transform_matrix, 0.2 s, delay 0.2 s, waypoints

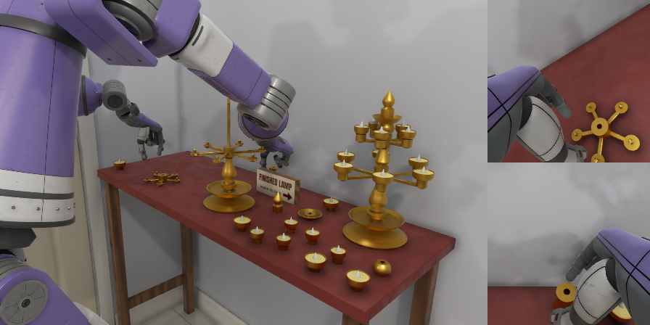R 675 -114 63, 28 34 -90, 81 -59 3, 27, tips 15 17 125, 15 74 126, 6 43 75, -10 40 66. L 499 225 94, 2 0 -100, -99 12 -2, 26, tips 15 -18 125, 15 -75 126, 6 -43 74, -10 -40 66. Base. Camera -406 -649 431, 82 49 -29, 51 -86 1
right matrix: 0.522 0.807 0.276 0.675 0.733 -0.590 0.338 -0.114 0.436 0.026 -0.900 0.063; gripper: 0.027; thumb: 0.015 0.017 0.125; index: 0.015 0.074 0.126; middle: 0.006 0.043 0.075; ring: -0.010 0.040 0.066
left matrix: -0.119 -0.993 0.022 0.499 -0.993 0.119 -0.002 0.225 -0.001 -0.022 -1.000 0.094; gripper: 0.026; thumb: 0.015 -0.018 0.125; index: 0.015 -0.075 0.126; middle: 0.006 -0.043 0.074; ring: -0.010 -0.040 0.066
base: 0.000 0.000 0.000

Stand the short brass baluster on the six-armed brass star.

right matrix: 0.521 0.808 0.276 0.676 0.734 -0.589 0.338 -0.115 0.436 0.027 -0.900 0.048; gripper: 0.028; thumb: 0.015 0.019 0.125; index: 0.015 0.076 0.126; middle: 0.006 0.043 0.074
left matrix: -0.118 -0.993 0.022 0.500 -0.993 0.117 -0.017 0.225 0.014 -0.024 -1.000 0.093; gripper: 0.028; index: 0.015 -0.076 0.126; middle: 0.006 -0.043 0.075; ring: -0.010 -0.040 0.065
